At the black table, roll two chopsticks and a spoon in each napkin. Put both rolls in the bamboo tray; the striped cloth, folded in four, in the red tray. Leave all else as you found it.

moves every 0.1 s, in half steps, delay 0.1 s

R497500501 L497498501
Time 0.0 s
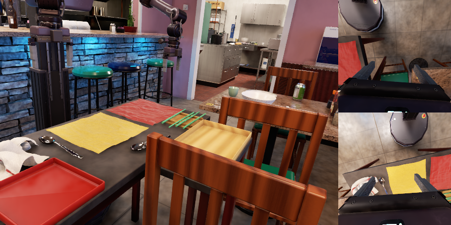C519 R404538464500600500561500579110e342442436 L509556598500600500561500579110e466459651

B503499502
B511496506
B522492511
L501500494 B532488516
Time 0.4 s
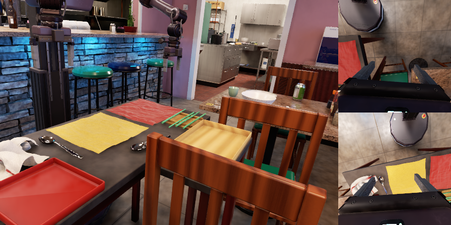C519 R407537462500600500560500580110e344442434 L510556598500600500560500580110e466459650

B540486519
R501502494 B544485521
B544484522
B541485521
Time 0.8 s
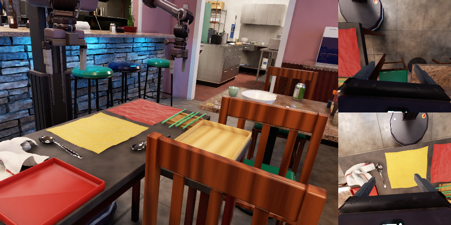C519 R424538448499600500556500583110e361442419 L519556589499600500556500583110e471460641

B535488518
B527491514
B517494509
hold
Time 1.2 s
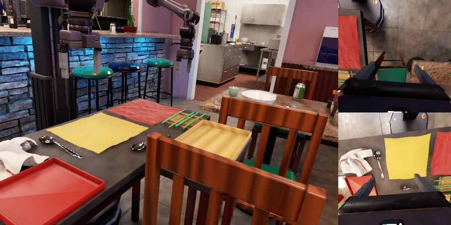C519 R439538438500600500551500586110e378442405 L526556584500600500551500586110e476458633

hold
hold
R497498501
hold
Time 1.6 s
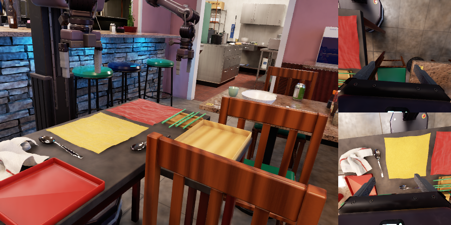C519 R438537439500600500551500586110e380442403 L525556585500600500551500586110e476458632

hold
hold
hold
hold
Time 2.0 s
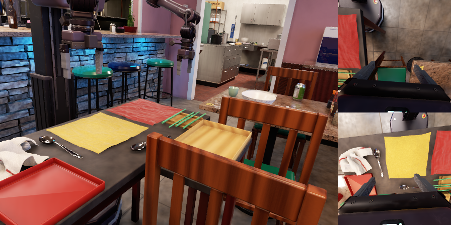C519 R439538438499600500551500586110e380442404 L526556584499600500551500586110e476459632

hold
R497500501
R498508499e504510500 L498508499e502516496
R498524499e504524500 L499522497e502530496
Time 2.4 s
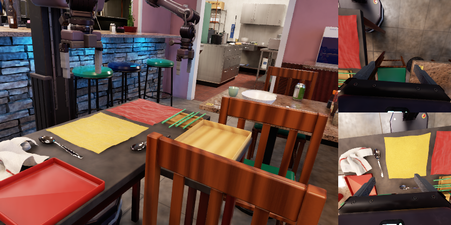C519 R439538439500600500551500586110e380442403 L525556585500600500551500586110e476459632

R498538499e504536500 L498538499e502542496
R498548499e504544500 L497546501e503548495
R497544501e504542500 L497542501e502546496
R497538501e503540499 L497538501e502542496
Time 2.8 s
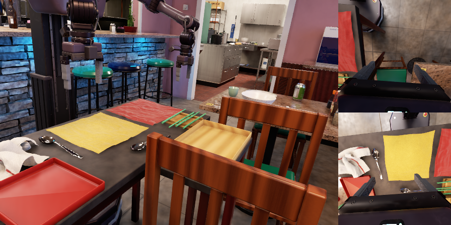C519 R439547438500600500551500586110e381449404 L526565585499600500551500586110e476466632

R496532500e502536501 L497532501e502538496
R496532500e502532501 L496530498e502536496
R498528499e504528500 L498526499e504534497
R498532499e504534500 L498530499e503540499
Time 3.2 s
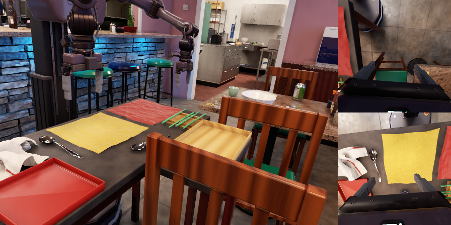C519 R439555438500600500551500586110e381457404 L525573585500600500551500586110e476474631

R497532501e500538500 L497530501e500542500
R497520501e500530500 L496520500e500532500
hold
hold
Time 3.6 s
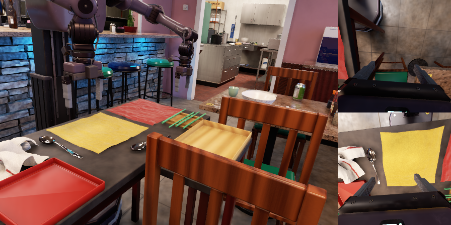C519 R439560439500600500551500586110e380464403 L526579584500600500551500586110e476481632

R496500498
hold
hold
R500500500500496500460 L498498499500504500460
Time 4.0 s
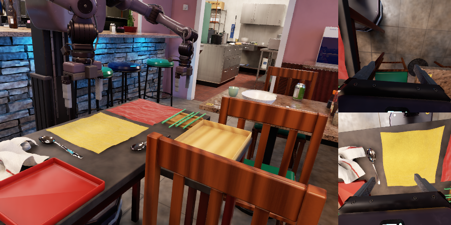C519 R439560438500600500551500586110e380464403 L525578584500600500551500586110e476481632

R502500501500490500460 L500494496500510500460
R507502499500476500460 L502490487500524500460
R514504498500464500500 L503486479500540500460
R518506500500454500500 L504484473500548500462
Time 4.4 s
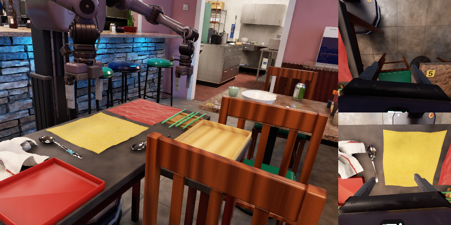C519 R440560438499600500539500592106e381464404 L526577583499600500562500578086e477482631

R520506501500448500460 L505482471500554500500
R519506498501446498460e524494505 L505480471500556500500
R519506498501446498470e524492505 L505480471501556498500e518504482
R521504499500446500500e528494507 L505480471501554498500e523492480
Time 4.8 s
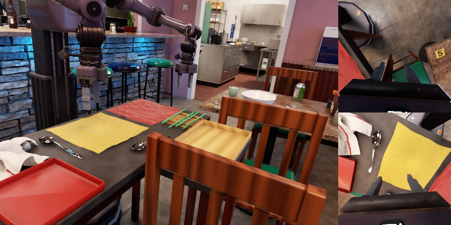C519 R445562438500600500500500600070e386464404 L528574576499600500589501546055e479485628

R520504501500446500500e530496508 L508480470498554499500e523488480
R521506499500446500500e526496506 L505482471500556500500e524490478
R521506499500446500500 L505482471500556500500e524490478
R521506499501446498500 L505482471500554500500e525488477
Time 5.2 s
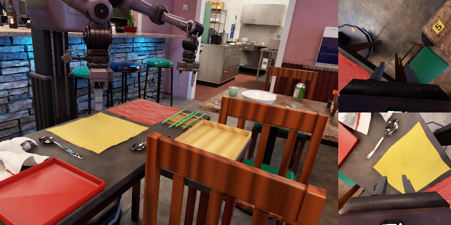C519 R450563438499600500460500592040e392462406 L530570570500600500600500505055e484482625

R521504499501446498500 L505480471500554500500e525482477
R521504499500446500500 L505480471500556500500e523486476
R521506499498446499500 L505482471500556500500e520492477
R521506499498446499500 L505486471500556500500e521490475
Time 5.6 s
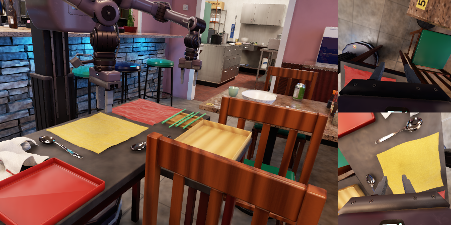C519 R456565438499600500426499567040e397461407 L531566563500600500593500463055e488478621

R520504501500446500500 L505488471500554500500e522488473
R521504499501446498500 L506492470500554500500e524484469
R521506497501446498500 L506496470500556500500
R521506499500446500500 L506496470498556499500
